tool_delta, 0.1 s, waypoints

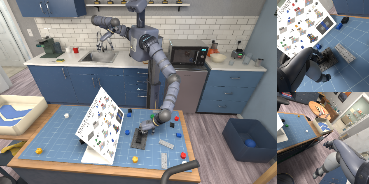R -272 371 1151, 0 100 0, -91 0 -41, 96, tips 15 -12 123, 21 106 124, 4 106 125, -13 107 122, -28 104 102. L 50 769 617, -1 100 0, 98 1 -22, 46, tips 15 -6 124, 16 -89 125, 6 -44 74, -10 -40 66, -22 -39 60. Base. Camera 819, 0 57 82, 100 1 0

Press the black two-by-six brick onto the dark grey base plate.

R502501501500500500500 L499505522498501500501t500501500i499500500m500500500r500500500l500500500 B500500500
